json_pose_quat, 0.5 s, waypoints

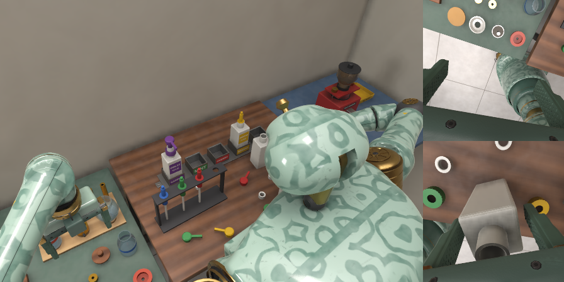R 323 -333 99, 0 1 -100, 31 -95 -1, 75. L 388 339 329, 0 0 -100, -1 -100 0, 110. Base. Camera -65 345 993, 55 -44 -71, -61 -79 2
{"right": {"position": [0.323, -0.333, 0.099], "rotation": [0.003, -0.987, -0.159, 0.001], "gripper": 0.075}, "left": {"position": [0.388, 0.339, 0.329], "rotation": [0.002, 1.000, -0.004, -0.002], "gripper": 0.110}, "base": [0.000, 0.000, 0.000]}

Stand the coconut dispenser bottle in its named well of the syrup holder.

{"right": {"position": [0.323, -0.333, 0.095], "rotation": [0.003, -0.987, -0.160, -0.001], "gripper": 0.052}}
